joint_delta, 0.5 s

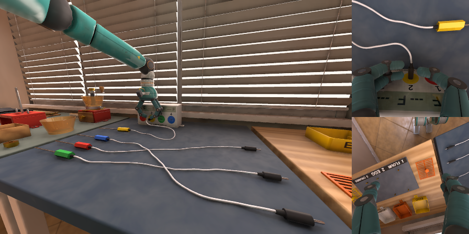R joints 140 81 -87 109 119 -97 -32, 445 -222 259, 0 0 -100, 0 100 0, 126, tips 0 -75 146, 12 74 147, -12 74 147. L joints 120 88 -112 78 -68 71 117, 537 487 48, 0 0 -100, -33 94 0, 23, tips 0 21 129, 12 -19 131, -12 -19 130. Torso joints 390. Base. Head 37 12. Camera 171 56 169, 79 58 -21, 60 -80 0

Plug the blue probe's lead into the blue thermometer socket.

R498500499500499501500500 L575541500679455526524499t500499500i500500500m500500500 B500500500
